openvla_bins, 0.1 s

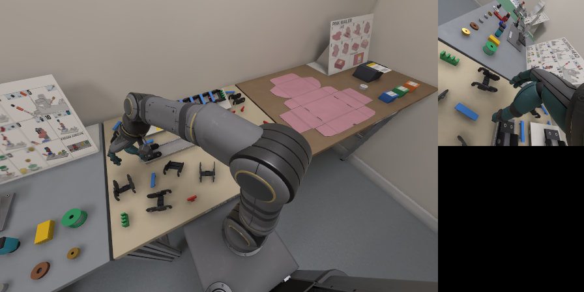R -281 46 498, 1 62 79, -99 10 -7, 70, tips 13 -2 105, 18 81 105, 3 81 105. Base. Head -27 52. Camera 1375, 0 -62 -78

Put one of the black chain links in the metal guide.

120 140 128 128 118 114 220 128 128 128 128 128 128 128 128 128 128 128 128 128 128
